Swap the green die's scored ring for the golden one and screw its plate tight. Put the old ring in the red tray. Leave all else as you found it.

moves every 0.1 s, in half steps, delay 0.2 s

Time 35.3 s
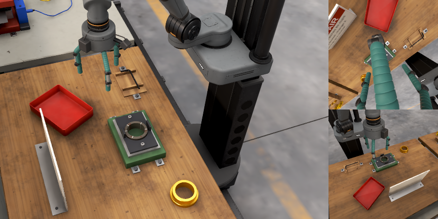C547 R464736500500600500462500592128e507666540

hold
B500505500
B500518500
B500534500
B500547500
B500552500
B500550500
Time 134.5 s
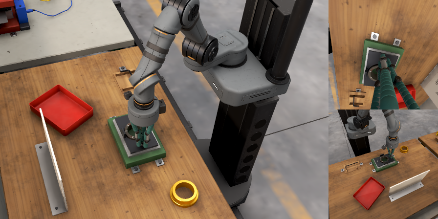C547 R500786470501600500503500400012e522668503

R497500499498562501500
R502500499500604500500
R503500501501614502500
R500500500501614502500e514498487
R500500500500612500500
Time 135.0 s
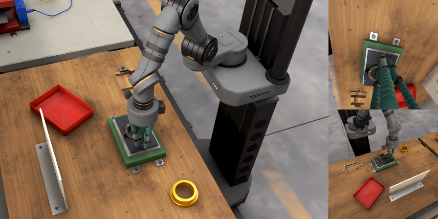C547 R499785470500600500469500405020e523668503

R502500499500612500500
R501500502500612500500
R500500500500614500500
R500500500501614502500
R500500500503612501500
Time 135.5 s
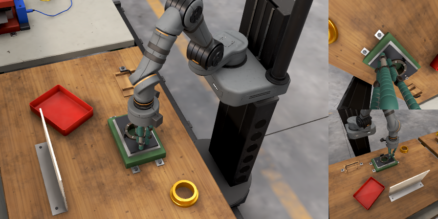C547 R500785471500600499402500479020e525668500

R500500500500612500500
R500500500500612500500
R501500502500612500500
R500500500500614500500
R500500500501614502500
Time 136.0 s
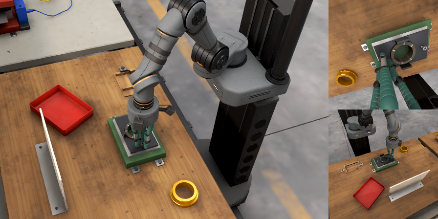C547 R499785470500600500440500580020e528668498

R500500500503612501500
R502500499500612500500
R500500500500612500500
R500500500501612502500
R500500500501612502500
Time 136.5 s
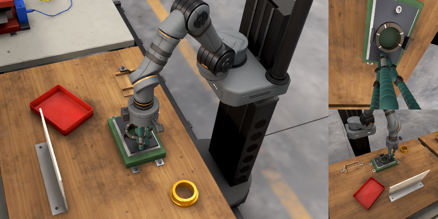C547 R500786470500600500530500595020e530669497

R502500499500614500500
R500500500500614500500
R500500500503604501500
R500500500503566501500
hold
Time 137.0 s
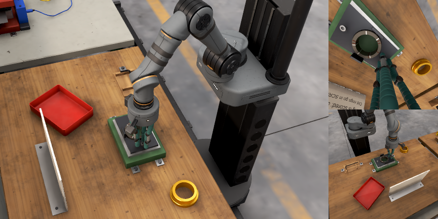C547 R499786470500600500598500522020e532670496

hold
hold
R500500500500500500487
hold
hold
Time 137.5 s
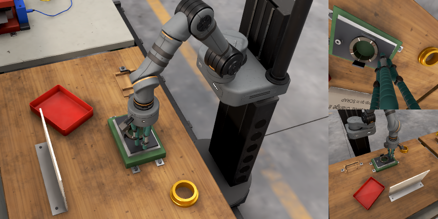C547 R499785470500600500600500503020e533670495

hold
hold
hold
hold
hold
hold
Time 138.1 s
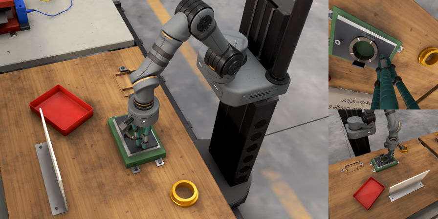C547 R500786470500600500600500503012e533670495

hold
hold
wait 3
R498500501498474501500
R498500501498430501500
R498500501500398500500
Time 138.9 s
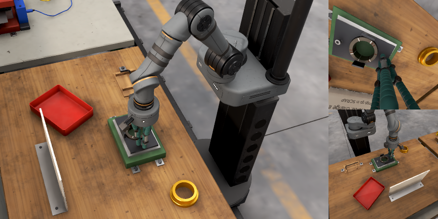C547 R500786470500600500600500503012e533670495

R498500501500390500500
R498500501500386500500
R498500501500386500500
R498500501500386500500
R498500501500388500500
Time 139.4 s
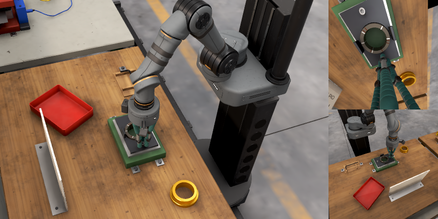C547 R500785470500600500564500577012e531669496

R498500501500388500500
R498500501499386498500e495500502
R496500502499386498500
R497500499500386500500
R496500500500386500500
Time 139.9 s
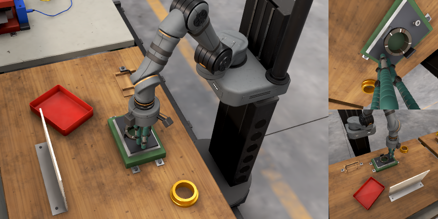C547 R500785470500600500456501590012e528668498

R496500500500386500500
R496500500500386500500
R496500500498386501500
R496500500498386501500
R496500500500386500500
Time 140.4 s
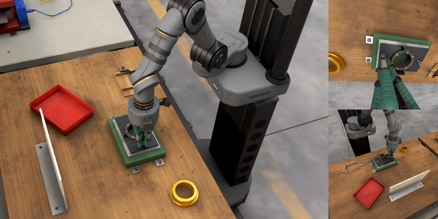C547 R500785470501600500402500518012e526668499

R496500500500386500500
R496500500498386501500
R496500500498386501500
R496500500500386500500
R496500500500386500500
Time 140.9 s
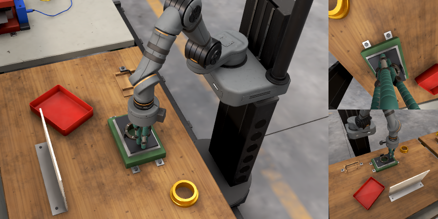C547 R500785470501600500435500424012e524668501

R496500500498386501500
R496498500498410501500
R497494499499456503500
R497494499
R497496499
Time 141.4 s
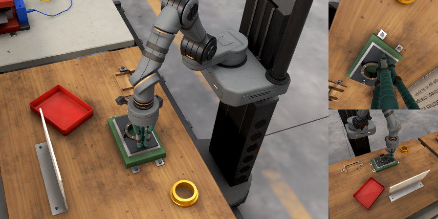C547 R500785470501600500531500405012e523668504

hold
hold
R500504500
R500508500500500500510
R500506500500500500508
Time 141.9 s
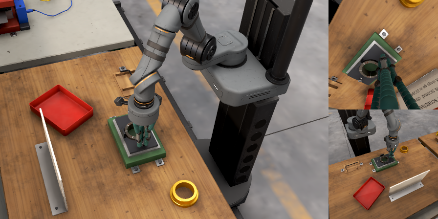C547 R500784470500600500532500405012e523668504

hold
hold
R500498500500500500500
R500496500
R498490501
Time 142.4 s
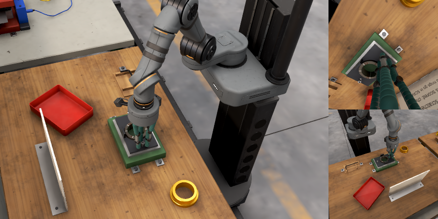C547 R500785470500600500532500405020e522668504

R500484500
R501480502500508500500
R500482500500546500500
R500484500500588500500
R500488500500600500500
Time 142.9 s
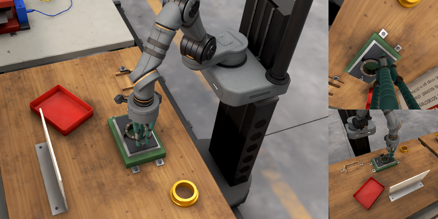C547 R499782471500600500526500404020e523667505

R502488499502592499500
R500488500502588499500
R500490500501588502500e516494493
R499492503501586502500e516494493
R500494504500586500540
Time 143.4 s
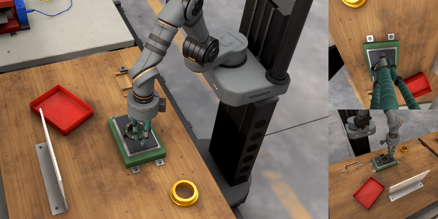C547 R499778471500600500437500422020e527665505

R496498511500586500540
R492500517500586500540
R492502517500586500540
R494502516500588500540
R494504516502586499540
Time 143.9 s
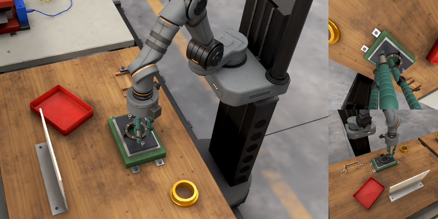C547 R498777473500600499402500483038e528664505

R493504519503586501540
R492502517501586502540
R494502516501588502540
R494502516500594500540
R494504516500596500540
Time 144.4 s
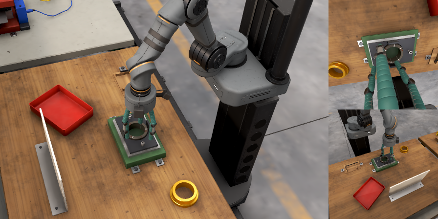C547 R496778478500600500425500566087e529664506

R495502513500562500500
R497500508500524500500
R499500503
hold
hold
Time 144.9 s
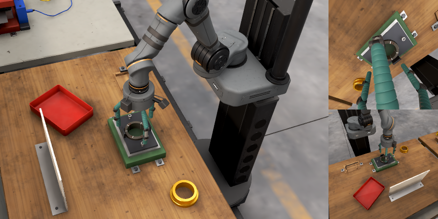C547 R495779481500600500463501593127e529664507

hold
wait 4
R501510502
R501522502
R501534502
R502542499
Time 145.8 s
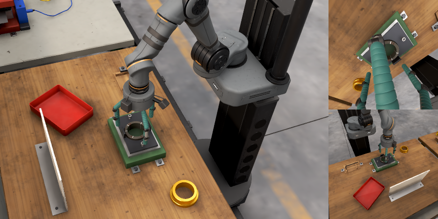C547 R495779481500600500462500593127e529664506

R503540501
R500534500
R500522500
R500514500
hold
